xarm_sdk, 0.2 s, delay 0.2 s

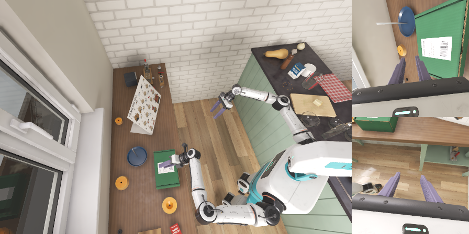R 632 -135 184, 15 53 -84, 82 -54 -19, 64. L 615 424 188, 46 59 -67, -40 -53 -74, 32. Base. Camera 370 555 1306, 35 -36 -87, -71 -71 0
right.set_servo_cartesian([631.6, -134.6, 184.0, -167.3, -30.9, 50.2])
right.set_gripper_position(425)
left.set_servo_cartesian([615.4, 423.9, 187.7, -131.8, -0.4, -37.5])
left.set_gripper_position(211)
base.move(0.0, 0.0, 0.0)

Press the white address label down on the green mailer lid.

right.set_servo_cartesian([631.4, -134.2, 183.5, -167.3, -30.9, 50.2])
left.set_servo_cartesian([543.0, 393.1, 240.1, -131.8, -0.2, -37.1])
left.set_gripper_position(523)
base.move(0.2, 0.0, 0.0)
